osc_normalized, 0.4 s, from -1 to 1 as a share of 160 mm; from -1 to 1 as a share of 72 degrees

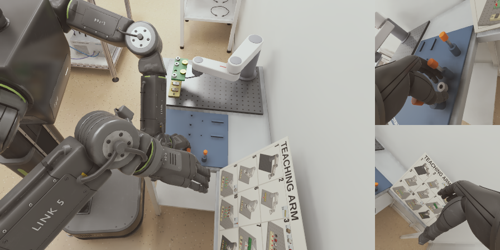R 442 -301 354, 0 0 -100, 100 0 0, 81, tips 13 -10 103, 18 89 104, 3 90 105, -11 90 102, -24 88 86. L 454 -80 31, 0 0 -100, -76 -65 0, 26, tips 13 -20 105, 20 -59 105, 6 -59 106, -8 -33 56, -18 -33 50. Base. Camera 439 -487 807, 5 57 -82, 100 -5 2

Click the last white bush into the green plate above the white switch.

[0.000, 0.003, 0.000, 0.000, 0.000, 0.000, -1.00, 0.000, 0.000, 0.000, 0.000, 0.000, 0.000, 0.000, 0.000, 0.000, 0.000, 0.000, 0.000, 0.000, 0.000, 0.000, 0.003, -0.001, -0.010, 0.001, 0.002, 0.008, 1.00, 0.001, -0.037, 0.000, 0.002, 0.047, 0.001, 0.000, 0.049, 0.000, 0.000, 0.000, 0.000, 0.000, 0.000, 0.000, 0.000, 0.000, 0.000]
